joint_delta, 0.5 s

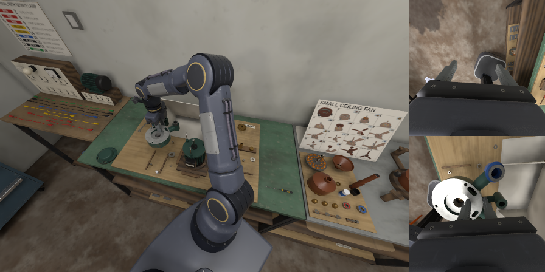R joints 3 33 0 84 -23 63 -21, 527 -268 232, 0 -1 -100, 50 -87 1, 27. L joints -34 32 -77 86 16 73 -26, 436 399 324, -1 -1 -100, 26 -96 1, 92. Torso joints 564. Base. Head -46 52. Camera 27 -55 792, 43 -45 -79, -72 -69 0

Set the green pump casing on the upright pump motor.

R538388499556517542439473 L501500501501501498499500 B500500500
